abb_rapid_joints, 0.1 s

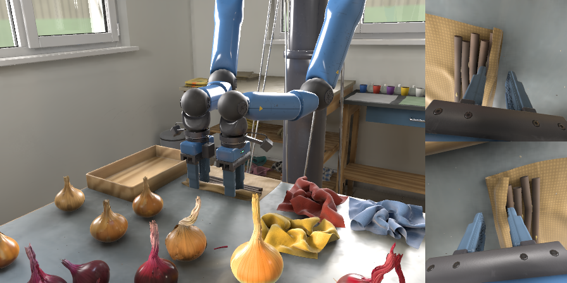R joints -23 22 75 0 -97 -71, 532 -25 27, 0 0 -100, -100 -6 0, 39. L joints -16 17 82 0 -100 -70, 524 87 28, 0 0 -100, 100 7 0, 34. Torso joints 655. Base. Camera 1262 589 452, -75 -58 -31, -60 80 -3
T_ROB_R: MoveAbsJ [-22.8,22.1,75.1,0.2,-97.1,-70.9], vmax, fine, tool0;
T_ROB_R: g_MoveTo 39.2;
T_ROB_L: MoveAbsJ [-16.1,17.3,82.5,0.2,-99.9,-69.8], vmax, fine, tool0;
T_ROB_L: g_MoveTo 34.3;
Set_torso [655.5];
Set_base [0.0,0.0,0.0];

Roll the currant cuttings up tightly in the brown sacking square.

T_ROB_R: MoveAbsJ [-22.6,22.7,74.1,0.1,-96.7,-71.1], vmax, fine, tool0;
T_ROB_R: g_MoveTo 34.2;
T_ROB_L: MoveAbsJ [-16.0,18.1,81.5,0.2,-99.7,-69.9], vmax, fine, tool0;
T_ROB_L: g_MoveTo 31.8;
Set_base [0.2,0.0,0.0];
